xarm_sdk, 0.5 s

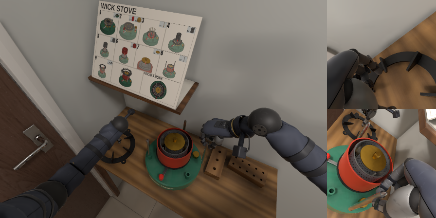R 456 -92 267, 0 0 -100, 45 89 0, 0, tips 15 38 124, 16 59 126, 7 44 63, -10 43 56, -22 41 51. L 535 355 70, 0 0 -100, -31 -95 0, 41, tips 15 -8 125, 15 -86 126, 6 -44 74, -10 -40 66, -21 -39 60. Base. Camera 129 14 771, 68 12 -72, 18 -98 0
right.set_servo_cartesian([456.1, -92.5, 267.2, 180.0, 0.3, 153.1])
right.set_gripper_position(0)
right.move_thumb(15.4, 37.5, 124.5)
right.move_index(16.1, 58.7, 125.6)
right.move_middle(6.8, 44.4, 63.1)
right.move_ring(-10.3, 42.8, 55.9)
right.move_little(-21.7, 41.4, 50.8)
left.set_servo_cartesian([535.4, 355.5, 69.6, 179.8, -0.2, -18.3])
left.set_gripper_position(367)
left.move_thumb(14.8, -8.3, 124.6)
left.move_index(15.2, -85.8, 125.6)
left.move_middle(6.1, -43.8, 74.3)
left.move_ring(-10.2, -40.4, 66.1)
left.move_little(-21.5, -39.1, 59.7)
base.move(0.0, 0.0, 0.0)

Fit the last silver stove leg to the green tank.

right.set_servo_cartesian([402.0, -43.1, 245.8, 180.0, 0.0, 153.1])
right.move_thumb(17.9, 52.3, 119.3)
right.move_index(18.7, 44.5, 120.3)
right.move_middle(6.8, 44.5, 63.0)
right.move_ring(-10.6, 43.2, 55.7)
right.move_little(-21.3, 41.4, 50.7)
left.set_servo_cartesian([535.3, 355.7, 69.6, 179.8, -0.2, -18.3])
left.set_gripper_position(370)
left.move_thumb(14.8, -8.0, 124.6)
left.move_index(15.2, -85.9, 125.7)
left.move_middle(6.1, -43.8, 73.7)
left.move_ring(-10.2, -40.4, 66.2)
left.move_little(-21.1, -39.1, 59.8)
base.move(-0.1, -0.1, 0.0)
